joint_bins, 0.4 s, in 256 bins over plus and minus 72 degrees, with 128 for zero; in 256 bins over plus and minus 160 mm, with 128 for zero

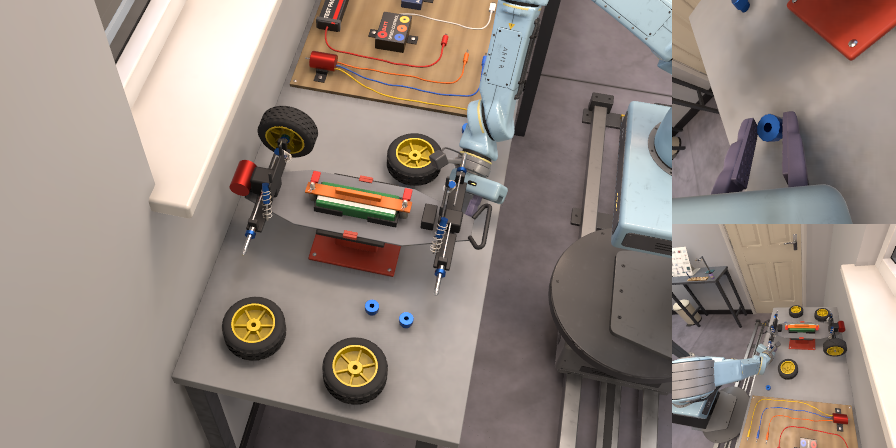R joints 13 55 39 124 112 31 3, 489 278 23, 18 82 -54, 87 -39 -29, 26. Torso joints 493. Base. Camera 463 1164 1301, 15 -53 -83, -97 -25 -2

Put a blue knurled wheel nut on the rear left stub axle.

140 129 131 132 118 126 131 60 128 128 128 128
